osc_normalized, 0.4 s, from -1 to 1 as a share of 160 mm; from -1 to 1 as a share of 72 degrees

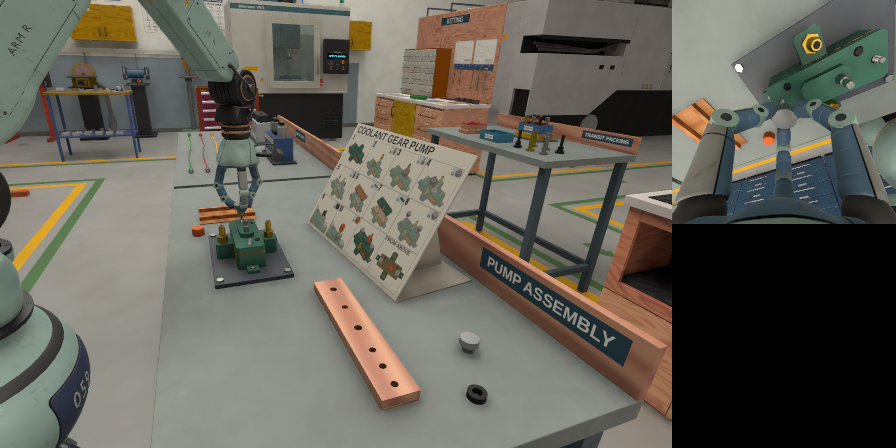R 346 330 107, 0 0 -100, -84 -54 0, 24, tips 0 -18 146, 17 10 146, -19 11 146. Base. Camera 263 -536 409, 32 87 -38, 94 -33 2

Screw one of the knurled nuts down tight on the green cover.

[-0.002, 0.003, -0.015, 0.000, -0.001, 0.003, 0.87, 0.000, 0.000, 0.000, 0.000, 0.000, 0.000, 0.000, 0.000, 0.000, 0.000, 0.000, 0.000]
